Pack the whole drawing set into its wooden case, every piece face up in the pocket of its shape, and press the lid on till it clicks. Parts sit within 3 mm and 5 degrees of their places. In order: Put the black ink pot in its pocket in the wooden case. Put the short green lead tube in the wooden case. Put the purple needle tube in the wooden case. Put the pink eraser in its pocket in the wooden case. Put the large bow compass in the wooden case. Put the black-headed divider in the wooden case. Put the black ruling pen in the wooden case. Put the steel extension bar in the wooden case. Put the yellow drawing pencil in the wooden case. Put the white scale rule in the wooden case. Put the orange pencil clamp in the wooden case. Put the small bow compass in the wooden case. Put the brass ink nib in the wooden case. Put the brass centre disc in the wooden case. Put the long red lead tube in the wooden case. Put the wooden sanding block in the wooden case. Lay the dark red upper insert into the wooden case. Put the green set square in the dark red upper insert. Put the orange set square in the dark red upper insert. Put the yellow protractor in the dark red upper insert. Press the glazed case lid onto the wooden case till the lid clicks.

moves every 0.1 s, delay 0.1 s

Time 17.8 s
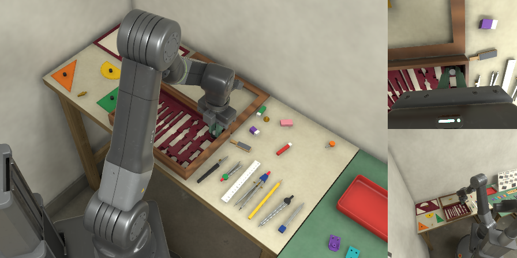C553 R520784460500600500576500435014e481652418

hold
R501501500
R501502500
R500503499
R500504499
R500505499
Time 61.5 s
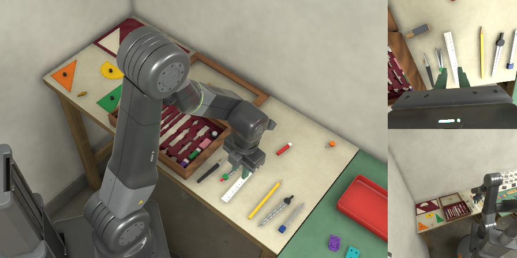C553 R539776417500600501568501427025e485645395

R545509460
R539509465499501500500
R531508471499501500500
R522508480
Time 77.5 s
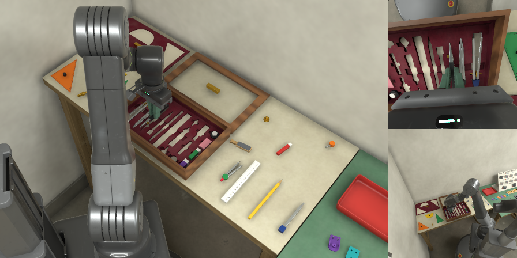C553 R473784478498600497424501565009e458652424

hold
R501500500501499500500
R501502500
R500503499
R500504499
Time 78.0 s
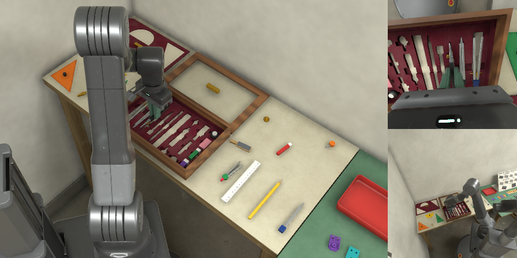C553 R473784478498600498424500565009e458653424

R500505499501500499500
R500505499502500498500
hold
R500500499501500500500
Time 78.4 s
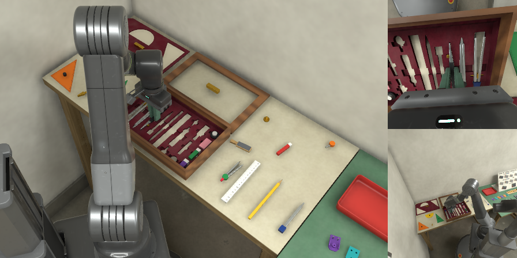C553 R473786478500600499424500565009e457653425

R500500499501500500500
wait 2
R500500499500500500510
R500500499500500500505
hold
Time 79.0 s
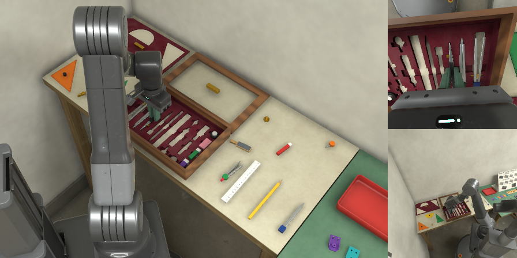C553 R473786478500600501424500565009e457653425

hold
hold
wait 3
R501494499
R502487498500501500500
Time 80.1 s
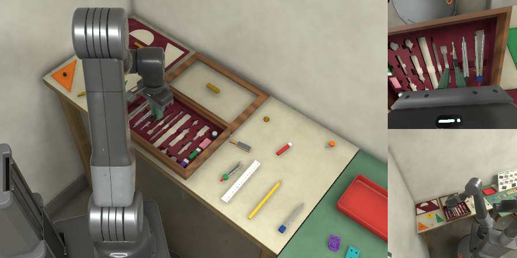C553 R476781475500600500430500572014e459650419

R536490469500532500500
R539490465500535500500
R540491464499537500500
R541493464499537500506
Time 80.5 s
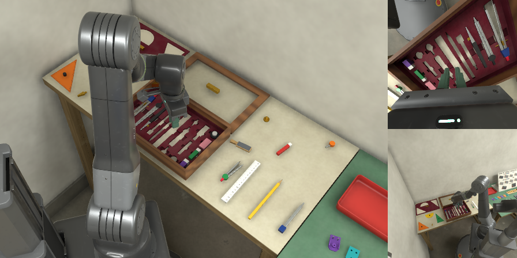C553 R491776462500600501471499596014e465646409

R541495464499537499500
R541495464500538499500
R541497463500538499500
R541499463499537499500
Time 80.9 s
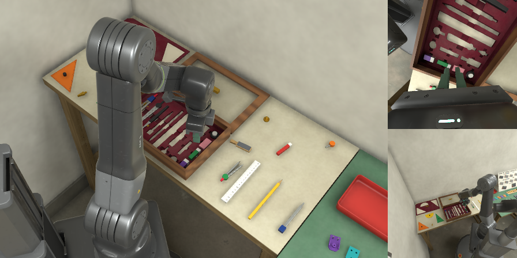C553 R509774446499600501528500596015e471644401

R541501464499537500500
R541503464499537500500
R541504464499537499500
R541504465499537499500
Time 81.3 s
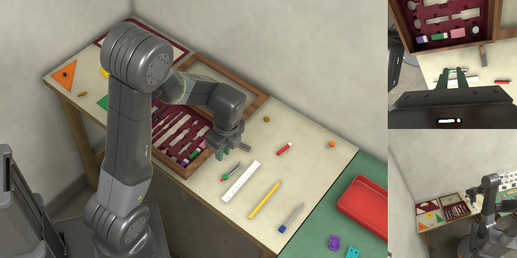C553 R527774430499600501575500566020e479644397

R541505464499537499500
R541506464499537499500
R541506464500537499500
R541506464500537500500
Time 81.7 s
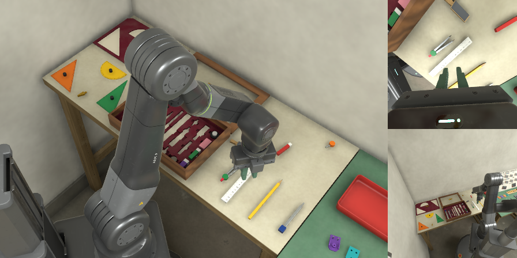C553 R545776415500600501599500514020e490646394

R541507465499537500500
R540507466499536499500
R535507470499532499500
R528507475499526499500
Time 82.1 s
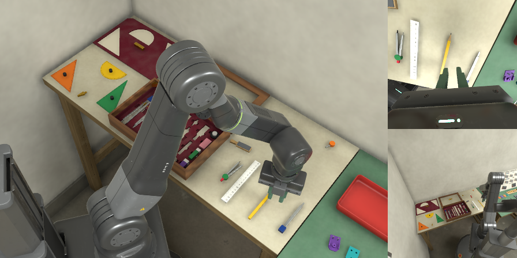C553 R562779399500600501591501459020e503650390

R519508483499517499500
R511507490500510500500
R504505496500505500500
R501503499
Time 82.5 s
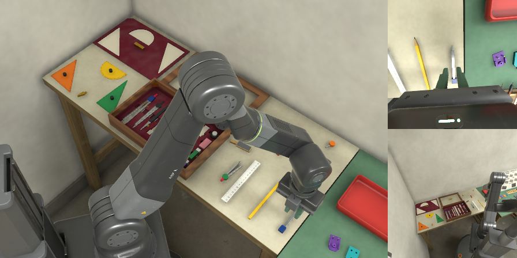C553 R571783391500600501576501435020e511654388

hold
hold
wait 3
R498499500
hold
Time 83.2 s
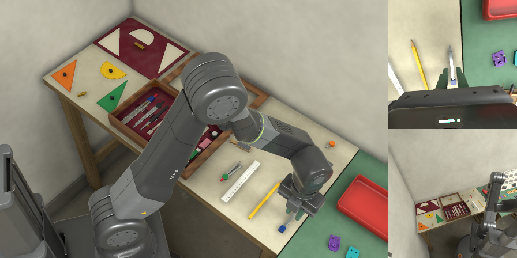C553 R572784391500600500575500434020e512654388

hold
hold
R499506500
R499512500
R499511500
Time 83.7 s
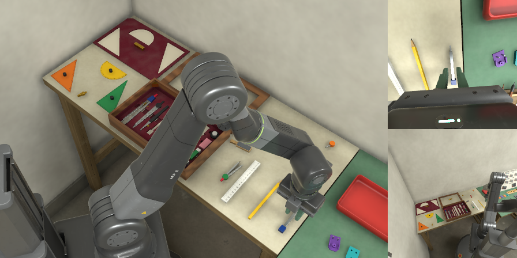C553 R572785391500600500575500434020e512655389

R499508500
hold
hold
R499499499500500500480
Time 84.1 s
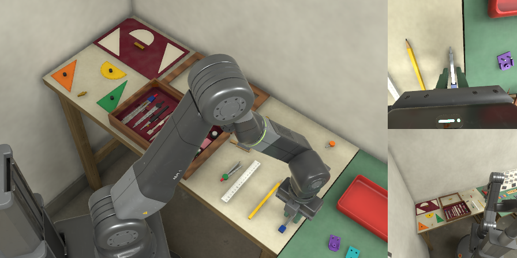C553 R572789391500600500575500434020e515657390

hold
R499500500
hold
hold
hold
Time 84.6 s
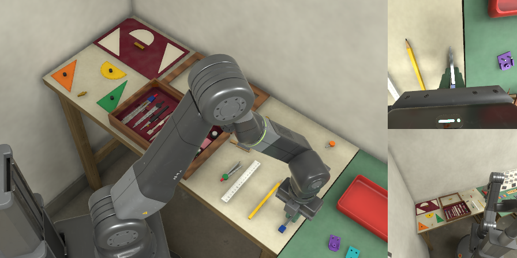C553 R572789391500600500575500434007e515657390

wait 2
R496491502
R492484506
R485480512
R479480517
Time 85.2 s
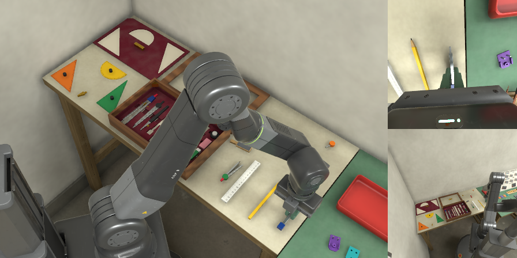C553 R570785392500600500575500434007e512655389

R471481524
R464484530
R458486536501500499500
R453488540
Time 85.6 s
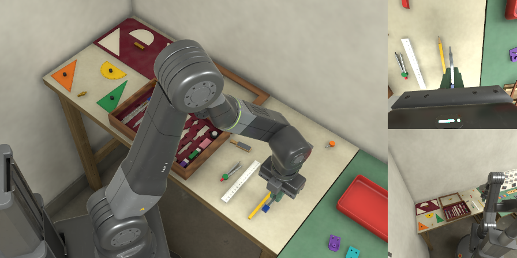C553 R558777403500600500575500434007e498648391

R450490541501499500500
R450492541
R451494542
R451496542501500500500
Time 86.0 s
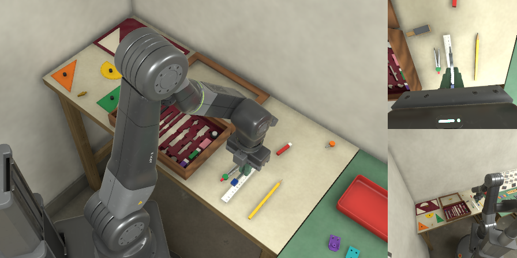C553 R537773421502600501575499434007e483644393

R450497542
R450499542
R451502542
R451505542501499500500
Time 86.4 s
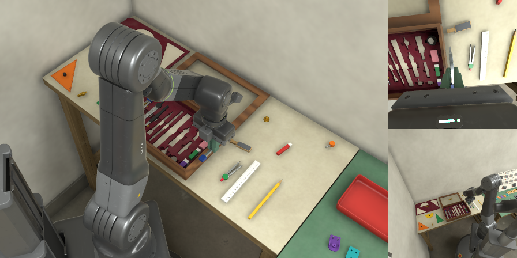C553 R515772440502600501575499434007e472643397

R451507542
R452508541
R456509538502500501500
R462510533
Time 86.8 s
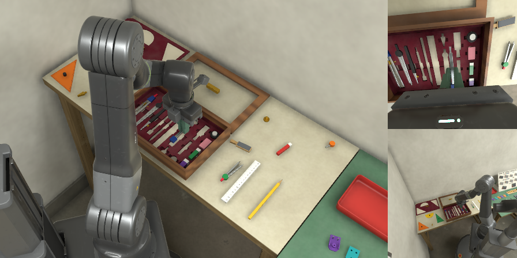C553 R494775458503600501576498435007e465645406

R469511527
R476511521
R485510514
R491510508
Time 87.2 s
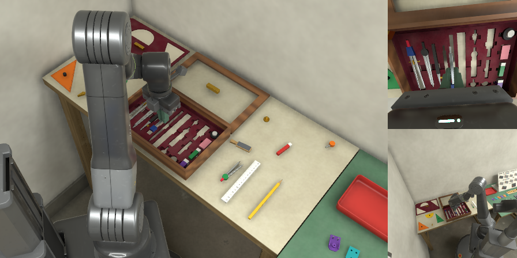C553 R479779471503600502576500435007e460648415

R496509503
R499506501
R501504500
R501503499
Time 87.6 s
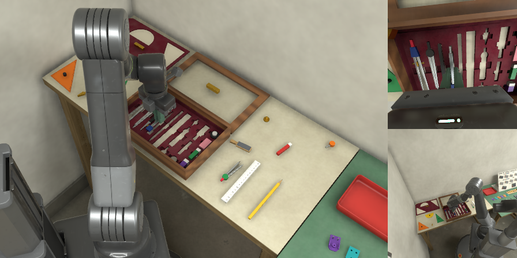C553 R477783473502600503576500435007e459650419

hold
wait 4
R501499499
hold
hold
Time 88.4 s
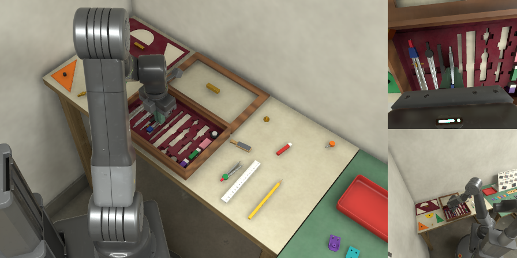C553 R477784473502600503576500435007e459650420

hold
R500501499
R500503499
R500504499
R499504498
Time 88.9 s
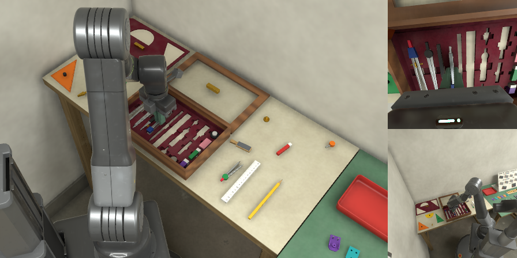C553 R477785473502600503576500435007e459651421

R499503498499500501500
R500503499498500502500
R500501499498500502500
hold
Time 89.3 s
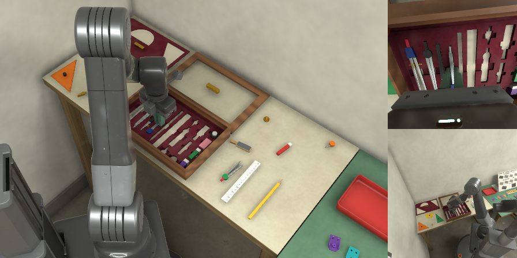C553 R477786473500600501576500435007e459652422

hold
R500500499500500500510
R500500499500500500506
hold
hold
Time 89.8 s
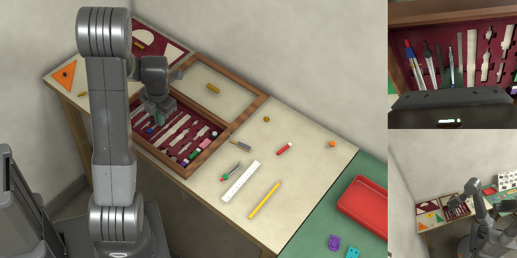C553 R477786473500600500576500435011e459652422

hold
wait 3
R501493499
R503486498
R508484493
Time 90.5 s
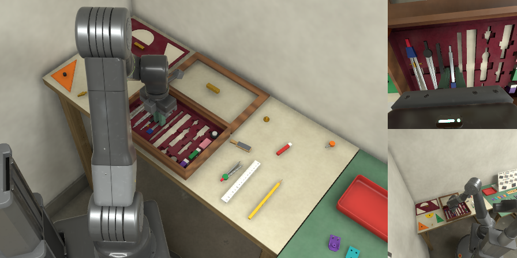C553 R477784473500600500576500435013e459651421

R514485487
R523486480
R532487473
R539488466
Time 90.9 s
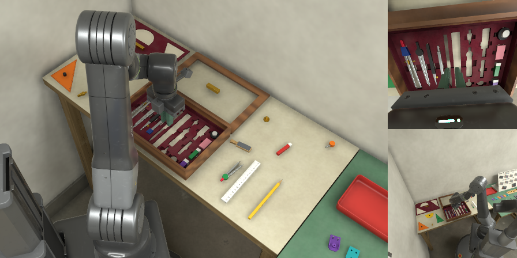C553 R485778466500600501576501435013e462647413

R543490463500500499507
R544492462
R544494462
R544496462499500500500
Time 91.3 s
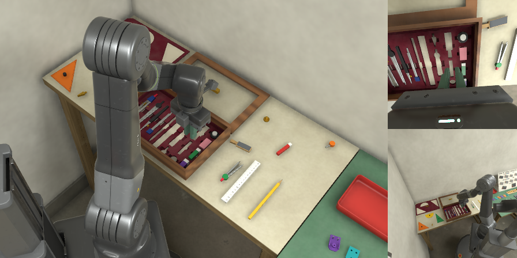C553 R504774450500600501576501435013e468644403

R545499461
R545503461
R544505461
R544507462
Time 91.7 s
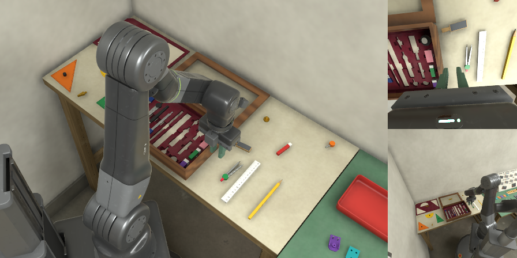C553 R523774433499600501576501435020e476643397

R545509462
R545510462
R543511463
R537511468
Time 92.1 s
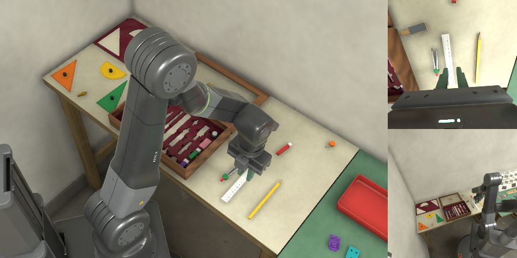C553 R542778416499600500576501435020e488646396

R530510474
R521509482
R512508489
R506505495
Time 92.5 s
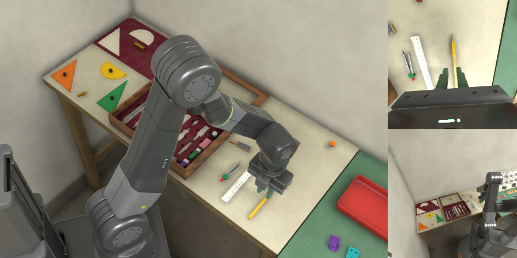C553 R554783406500600500576500435020e499649394

R502503498
hold
hold
hold
hold
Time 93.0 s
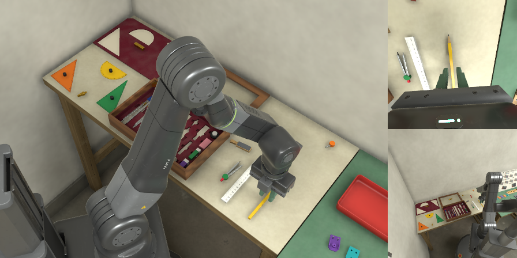C553 R555784405500600500576500435020e501651395

hold
R498500500
hold
R499499500
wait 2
R499505499
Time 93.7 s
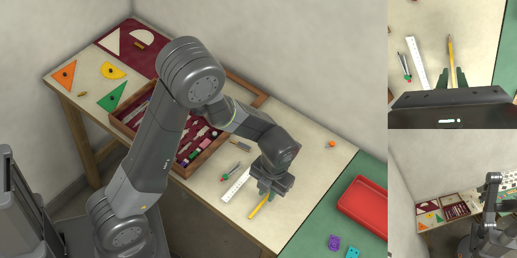C553 R555784405500600500576500435020e501650395

R499511499
R500511500
R500507500
R499504500
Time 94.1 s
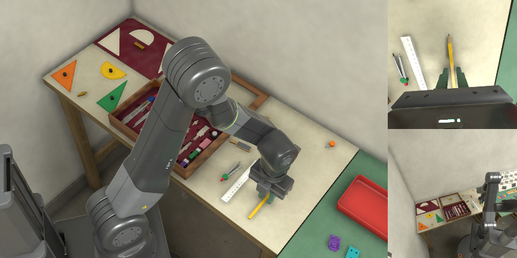C553 R555788405500600500576500435020e504652396

R499501499
hold
R499499500500500500480
R499499500
hold
